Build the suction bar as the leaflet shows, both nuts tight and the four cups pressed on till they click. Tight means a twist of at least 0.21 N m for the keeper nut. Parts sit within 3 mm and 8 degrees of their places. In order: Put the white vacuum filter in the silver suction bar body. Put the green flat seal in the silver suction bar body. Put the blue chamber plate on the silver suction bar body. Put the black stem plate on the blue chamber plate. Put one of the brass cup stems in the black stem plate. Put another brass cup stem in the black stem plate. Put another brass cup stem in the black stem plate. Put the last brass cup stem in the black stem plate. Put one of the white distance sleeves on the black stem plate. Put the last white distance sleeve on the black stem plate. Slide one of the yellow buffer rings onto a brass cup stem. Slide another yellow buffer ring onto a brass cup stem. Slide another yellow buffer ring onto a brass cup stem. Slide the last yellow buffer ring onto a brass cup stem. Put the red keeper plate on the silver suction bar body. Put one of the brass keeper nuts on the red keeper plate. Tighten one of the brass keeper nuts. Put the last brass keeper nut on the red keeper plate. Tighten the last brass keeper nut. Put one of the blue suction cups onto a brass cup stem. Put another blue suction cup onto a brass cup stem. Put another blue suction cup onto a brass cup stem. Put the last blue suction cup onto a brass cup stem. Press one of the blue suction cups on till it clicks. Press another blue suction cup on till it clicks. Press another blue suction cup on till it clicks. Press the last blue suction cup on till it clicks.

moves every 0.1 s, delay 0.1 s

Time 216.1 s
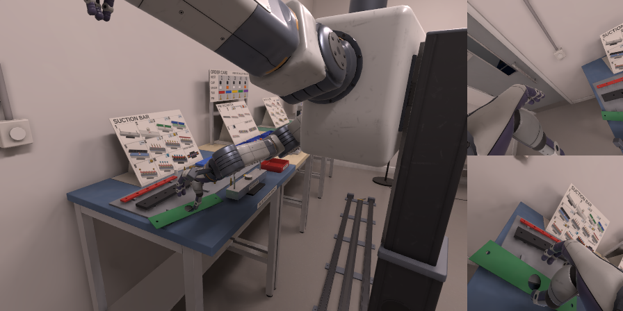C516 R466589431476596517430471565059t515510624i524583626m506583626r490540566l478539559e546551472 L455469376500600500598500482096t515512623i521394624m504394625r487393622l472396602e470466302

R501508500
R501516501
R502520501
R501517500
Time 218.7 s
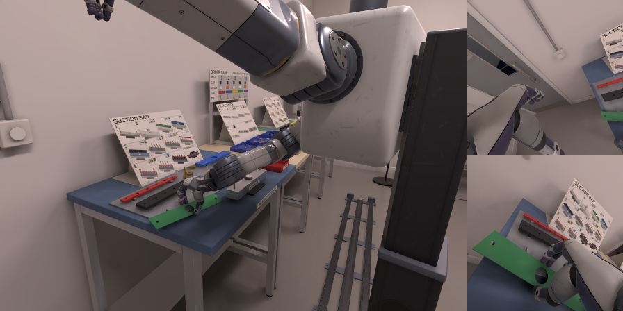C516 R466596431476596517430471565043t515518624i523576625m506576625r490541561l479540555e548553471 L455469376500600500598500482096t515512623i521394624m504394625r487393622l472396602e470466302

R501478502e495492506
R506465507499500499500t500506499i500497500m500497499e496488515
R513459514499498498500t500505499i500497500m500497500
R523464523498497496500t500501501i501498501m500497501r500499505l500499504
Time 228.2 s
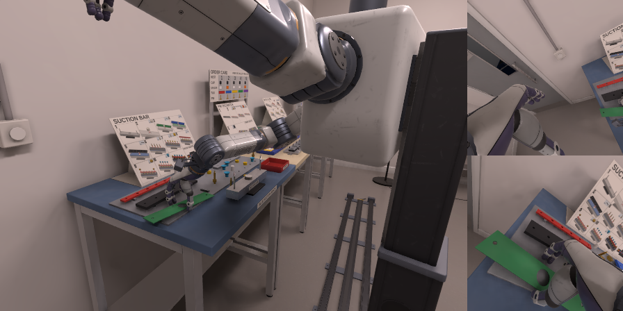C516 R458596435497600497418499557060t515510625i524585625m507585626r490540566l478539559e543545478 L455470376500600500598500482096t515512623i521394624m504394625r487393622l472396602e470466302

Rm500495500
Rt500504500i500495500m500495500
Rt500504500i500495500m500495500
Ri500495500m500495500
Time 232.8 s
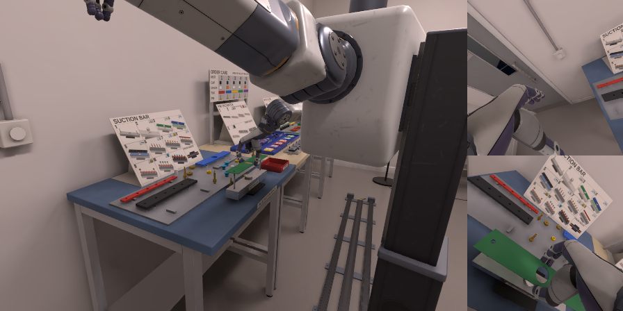C516 R515573482500600500412500548044t516518624i524577625m507577625r490543556l478542551e604527521 L455469376500600500598500482096t515512623i521394624m504394625r487393622l472396602e470466302

R500507500
R500500500
hold
hold
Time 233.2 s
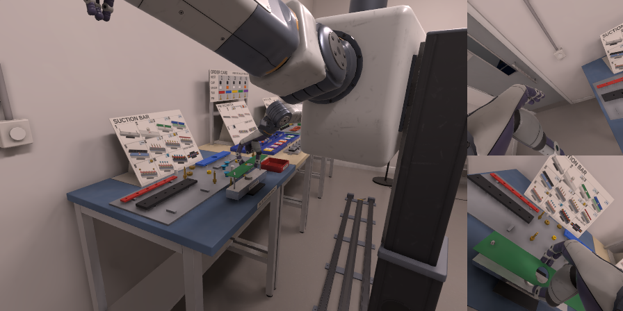C516 R515574482500600500412500548044t516517624i524576625m507576625r490543556l478542551e604528521 L455470376500600500598500482096t515512623i521394624m504394625r487393622l472396602e470466302

hold
hold
hold
R500496501498499501500
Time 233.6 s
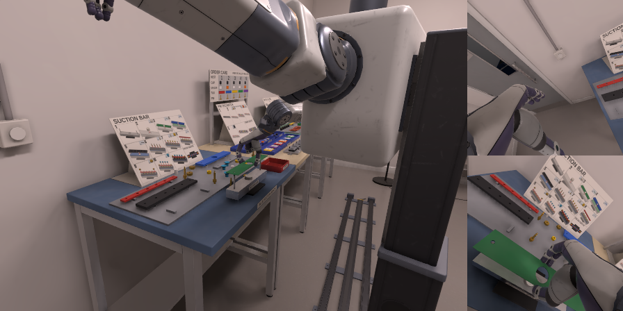C516 R515574482500600500412500548044t516517624i524576625m507576625r490543556l478542551e604528521 L455469376500600500598500482096t515512623i521394624m504394625r487393622l472396602e470466302

R500493501
R500494501498499501500
hold
Rt502533490i499483497
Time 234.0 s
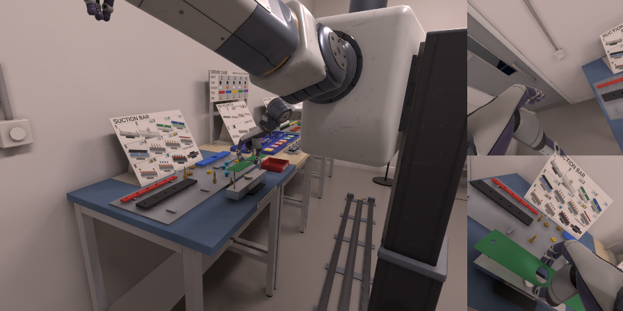C516 R515572482499600497412500547044t516517624i524576625m507576625r490543556l478542551e606527521 L455469376500600500598500482096t515512623i521394624m504394625r487393622l472396602e470466302

hold
hold
R500500500502500499500
R500500500503499499500
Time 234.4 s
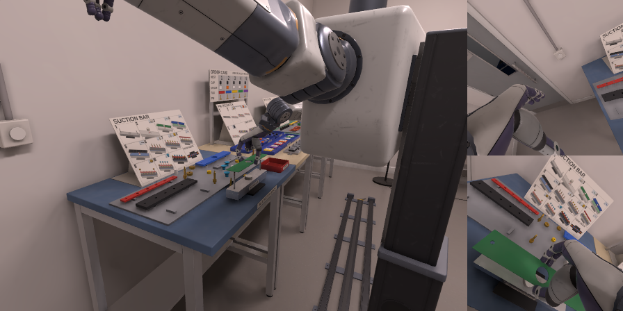C516 R515572483499600497412500547044t516518624i524576625m507576625r490543556l478542551e606526521 L455470376500600500598500482096t515512623i521394624m504394625r487393622l472396602e470466302

R499500500502499499500
hold
hold
hold
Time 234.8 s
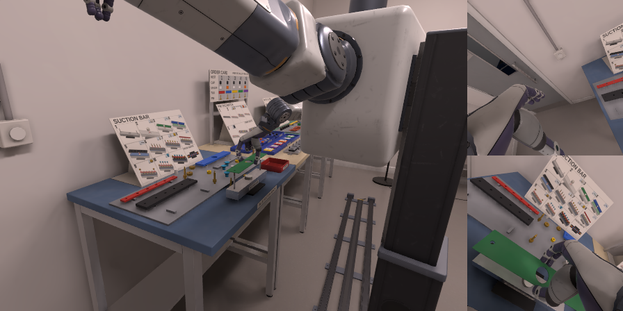C516 R515572483500600500411500546044t516518624i524576625m507576625r490543556l478542551e605527521 L455470376500600500598500482096t515512623i521394624m504394625r487393622l472396602e470466302

hold
R500501500499501501500
R500503500
R500505500
R500506500
R500506500
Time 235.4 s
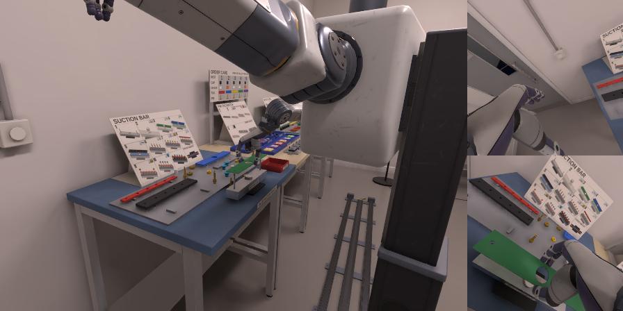C516 R515573483499600499412500547044t516518624i524576625m507576625r490543556l478542551e605527521 L455470376500600500598500482096t515512623i521394624m504394625r487393622l472396602e470466302

R500505500
R500505499
R500505499
R500505500
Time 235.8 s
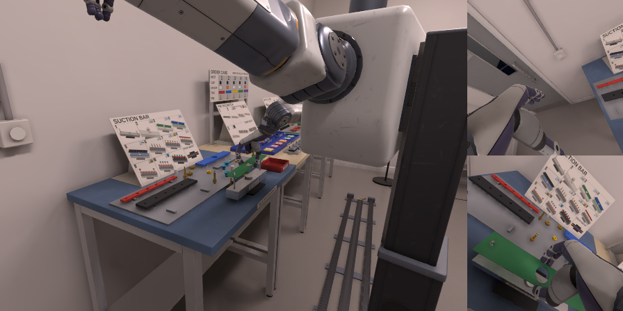C516 R515575483499600499412500547044t516518624i524576625m507576625r490543556l478542551e605528520 L455470376500600500598500482096t515512623i521394624m504394625r487393622l472396602e470466302

R500505501
hold
R501502500
R500501500
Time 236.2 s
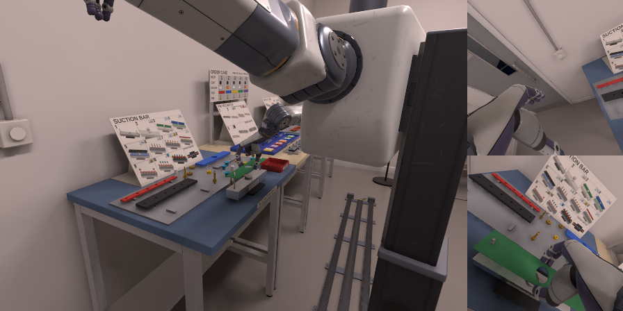C516 R515577483499600499412500547044t516518624i524576625m507576625r490543556l478542551e606529520 L455470376500600500598500482096t515512623i521394624m504394625r487393622l472396602e470466302

hold
R500501499
hold
R500502500
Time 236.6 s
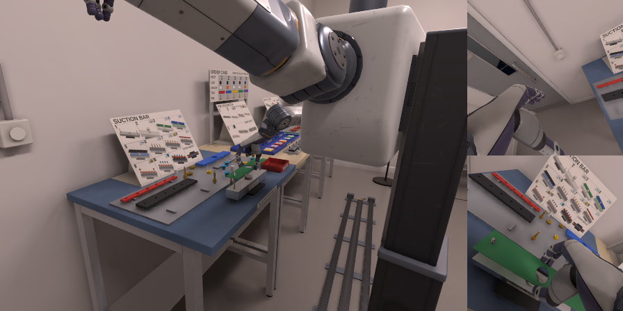C516 R515578483499600499412499547044t516518624i524576625m507576625r490543556l478542551e606529520 L455470376500600500598500482096t515512623i521394624m504394625r487393622l472396602e470466302

R500502500
hold
R500500500
hold
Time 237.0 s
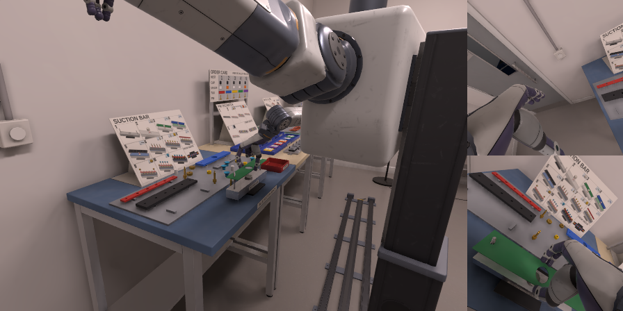C516 R515578482499600499412500547044t515518624i524576625m507577625r490543556l478542551e606529520 L455470376500600500598500482096t515512623i521394624m504394625r487393622l472396602e470466302

hold
R500510500
R500519500
R501523500
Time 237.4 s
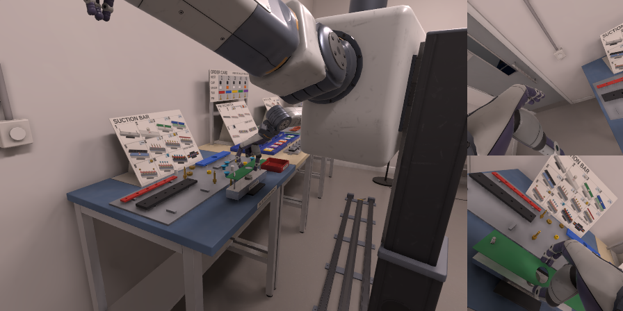C516 R515579483499600499412500547044t516518624i524576625m507576625r490543556l478542551e606530520 L455469376500600500598500482096t515512623i521394624m504394625r487393622l472396602e470466302

R500519500
R500516500e500504498
R500512500e500502499
R500506500
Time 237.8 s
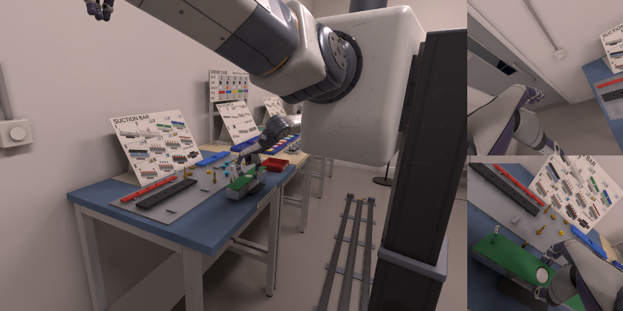C516 R515588482499600499412500547044t515518624i524576625m507576625r490543556l478542551e607533518 L455470376500600500598500482096t515512623i521394624m504394625r487393622l472396602e470466302

R500502500
hold
hold
Rt501517497i499491499m499492499
Rt499500500i500499500m500499500
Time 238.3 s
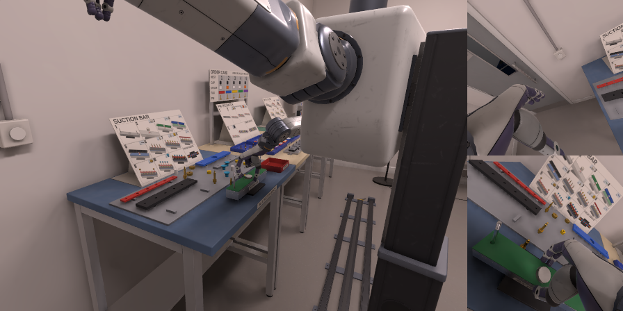C516 R515589482499600499412500547044t515518624i524576625m507577625r490543556l478542551e607533518 L455469376500600500598500482096t515512623i521394624m504394625r487393622l472396602e470466302

Rt500498500i500502500m500502500
Rt500496500i500504500m500504500
Rt500490500i500510500m500510500r500499502l500499501
Rr500499504l501497503
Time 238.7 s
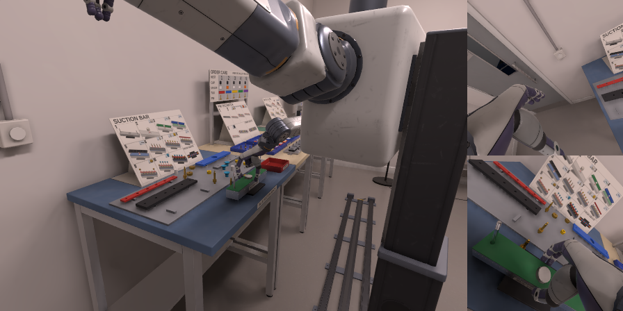C516 R515589483499600499412500547051t515514624i524580625m506580625r490543556l478542551e607533518 L455470376500600500598500482096t515512623i521394624m504394625r487393622l472396602e470466302

Rt500495500i499504500m500504500l500499504
Rr500499506l500499503
Rt500502500r500499505l500499505
Ri500499500m500499500r500499505
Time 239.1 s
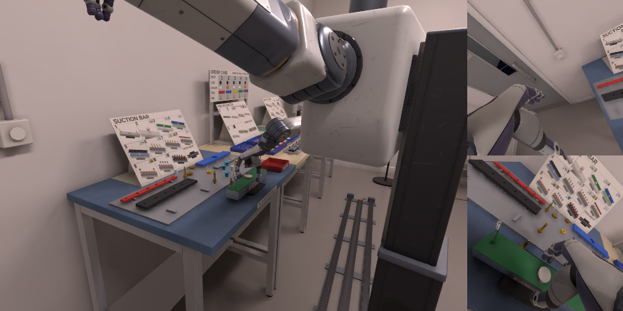C516 R515589482499600499412500547064t515507625i524586625m507586625r490541562l478540555e607533518 L455470376500600500598500482096t515512623i521394624m504394625r487393622l472396602e470466302

Rr500500502l501500504
Rr500500502l501500502
hold
R500498500
R500488500
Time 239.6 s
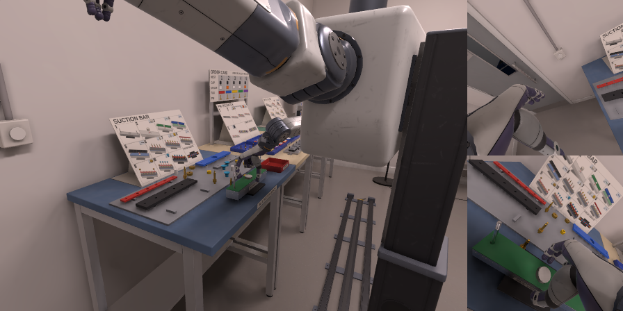C516 R515589483499600499412500547062t515508625i524585625m507586625r490541566l479539560e607533518 L455470376500600500598500482096t515512623i521394624m504394625r487393622l472396602e470466302

R499478503t500499500i500501500m500501500
R492475516
R485479531
R479488544
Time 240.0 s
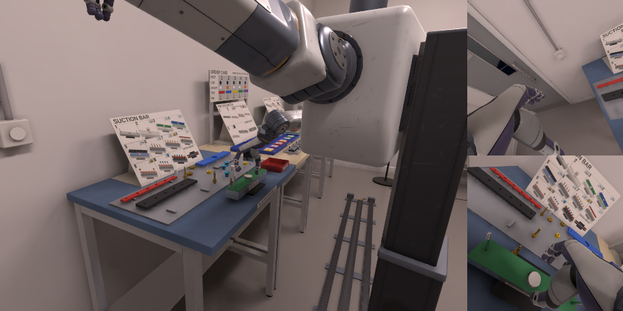C516 R513581486499600499412499547063t515508625i524586625m507586625r490541566l479539560e607530519 L455469375500600500598500482096t515512623i521394624m504394625r487393622l472396602e470466302

R478499549e496486506
R477504551
R476505553
R476504552
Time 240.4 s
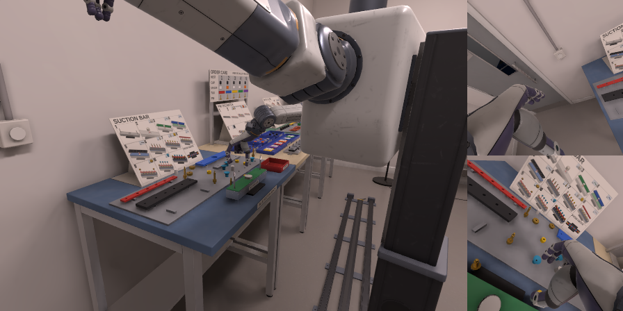C516 R504581506499600499412500547064t515507625i524586625m507586625r490541566l479539560e605525522 L455470376500600500598500482096t515512623i521394624m504394625r487393622l472396602e470466302

R476505552501501500500
R476504551
R476504552e478495501
R476504552
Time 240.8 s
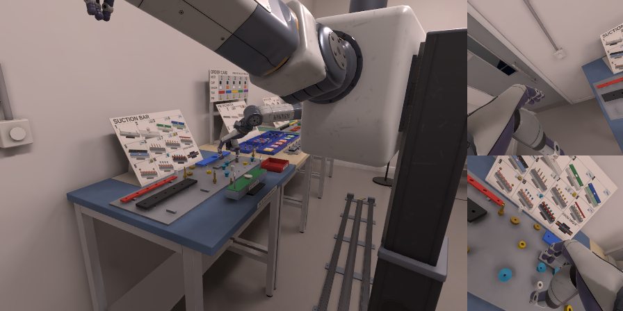C516 R494582526500600499412500548064t515507625i524586625m507586625r490541566l479539560e599524522 L455469376500600500598500482096t515512623i521394624m504394625r487393622l472396602e470466302

R476505552
R477505551
R476505551501500500500
R476504550
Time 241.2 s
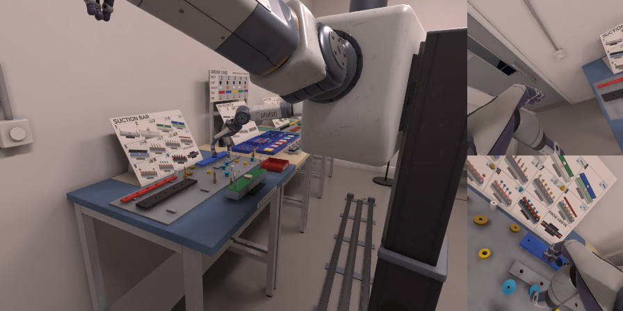C516 R484584547500600499412500548064t515507625i524586625m507586625r490541566l479539560e587522522 L455470376500600500598500482096t515512623i521394624m504394625r487393622l472396602e470466302

R477505548
R482507538
R487510527
R493508514
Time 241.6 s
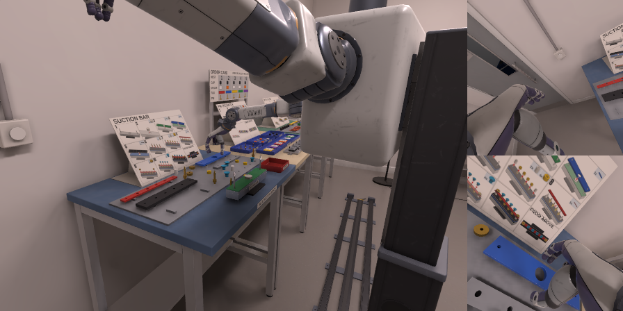C516 R475587565500600499412500548064t515507625i524586625m507586625r490541566l479539560e569522516 L455470376500600500598500482096t515512623i521394624m504394625r487393622l472396602e470466302

R498504505
hold
hold
hold
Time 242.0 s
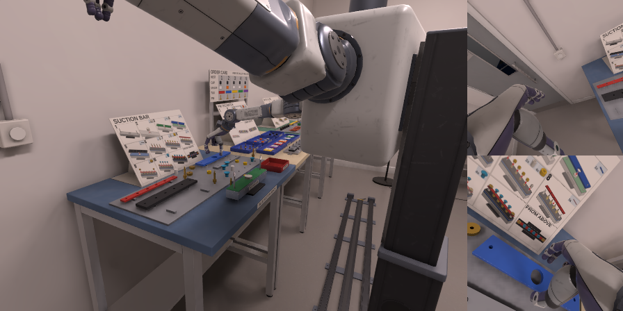C516 R474588567500600500412500548064t515507625i524586625m507586625r490541566l479539560e563522513 L455469376500600500598500482096t515512623i521394624m504394625r487393622l472396602e470466302

R500507500
R500513500501499500500
R500516499
R500515500
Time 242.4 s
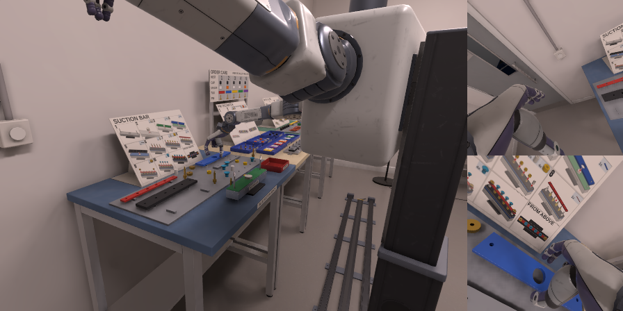C516 R474591567500600500412499547064t515507625i524586625m507586625r490541566l479539560e562523512 L455470376500600500598500482096t515512623i521394624m504394625r487393622l472396602e470466302

R500509500
hold
R500500500
Rt500504500i500495500m500495500
hold
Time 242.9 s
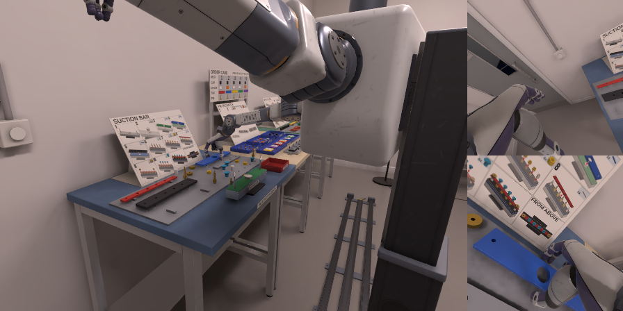C516 R474594567500600501412499547064t515507625i524586625m507586625r490541566l479539560e560525510 L455470376500600500598500482096t515512623i521394624m504394625r487393622l472396602e470466302

Rt500504500i500495500m500495500
Rt500504500i500495500m500495500
Rt500504500i500495500m500495500
Rt500504500i500495500m500495500
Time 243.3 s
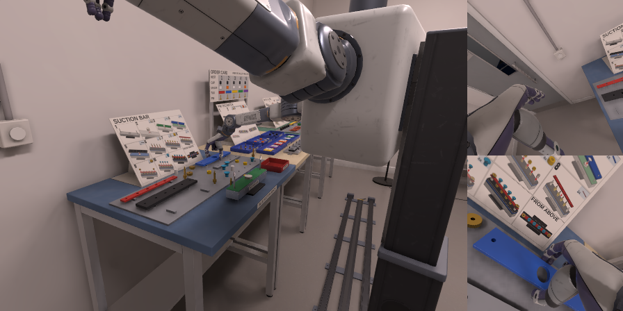C516 R474595567500600501412499547053t515512625i524580625m506580626r490541566l479539560e560525510 L455470376500600500598500482096t515512623i521394624m504394625r487393622l472396602e470466302

Rt500504500i500500499m500499500
Rt500499500i500501500m500501500
Rt500511498i499494499m500494498r500500499l500500499
Rt501523496i499487499m499488497r500500497l500500497
Rt502531492i499483497m499483495l501500497
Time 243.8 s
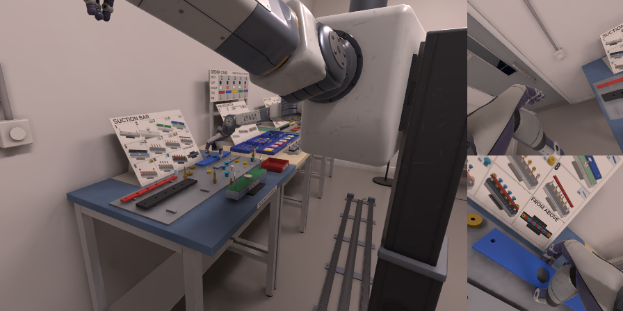C516 R474594567500600501412499547047t515515624i524578625m507578625r490541566l479539559e560525510 L455469376500600500598500482096t515512623i521394624m504394625r487393622l472396602e470466302

Rr500500497
Rt503532491i498483496m500483495r500500497l501501497
hold
Rr500500497l500500498
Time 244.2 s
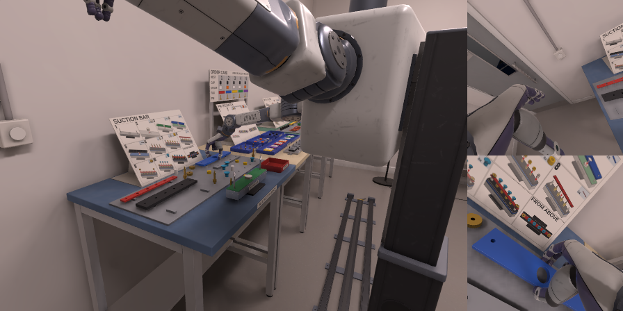C516 R474595567500600501412499547044t515517624i523576625m506576625r490540562l479539555e560525510 L455470376500600500598500482096t515512623i521394624m504394625r487393622l472396602e470466302

Rr500500497l500500498
R500494499
R502484495r499501497l500501498
R506478486e533492521
R513479474500500500500
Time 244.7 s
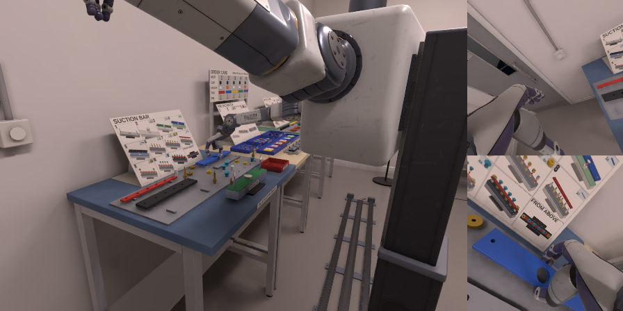C516 R474592566500600501412500547044t515517624i523576625m507576625r490541558l479540553e563524512 L455470376500600500598500482096t515512623i521394624m504394625r487393622l472396602e470466302

R518485463r500501499l500501499
R521487455
R522487451
R523486449t502532491r500501499
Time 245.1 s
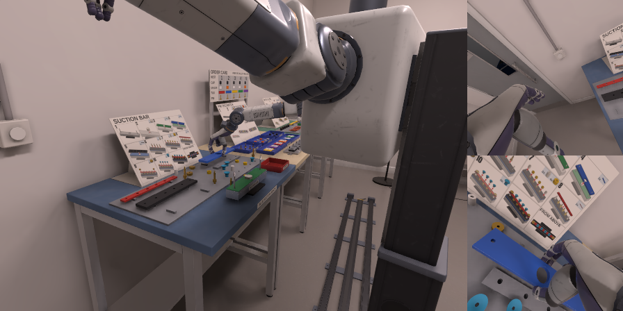C516 R481586554500600501412499547044t515517624i523576625m507576625r490542557l478541551e581522520 L455469376500600500598500482096t515512623i521394624m504394625r487393622l472396602e470466302

R523486449
R523485450e528495504
R523486448e525495503
R523485449
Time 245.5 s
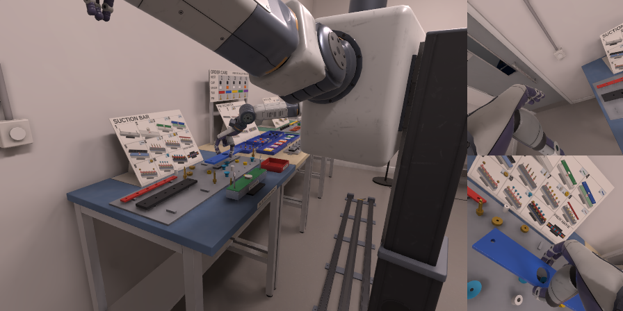C516 R491581533500600501412499547044t515517624i523576625m507576625r490542556l478541551e595521523 L455469376500600500598500482096t515512623i521394624m504394625r487393622l472396602e470466302

R523486449
R523485449
R522486450
R522485450
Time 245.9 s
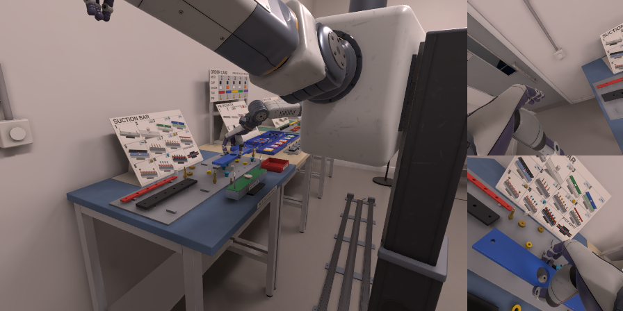C516 R501575513500600501412499547044t515517624i523576625m507576625r490543556l478541551e603520524 L455470376500600500598500482096t515512623i521394624m504394625r487393622l472396602e470466302

R522486450e503500500
R522486450e499501500
R521488453e494503499
R516496463
